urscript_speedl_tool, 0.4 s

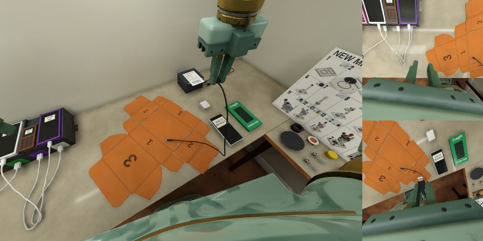R 93 194 263, 0 100 0, 96 0 29, 15. L -402 231 129, 0 100 1, 96 0 28, 25. Base. Camera 1266, 0 83 56, 100 0 0

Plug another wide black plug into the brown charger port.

speedl(in_tool([0.000, 0.000, 0.000, 0.00, 0.00, 0.00]), a=5) # right
rq_move(237) # right
speedl(in_tool([0.000, 0.000, 0.000, 0.00, 0.00, 0.00]), a=5) # left
rq_move(198) # left
set_base([0.000, 0.000, 0.000])
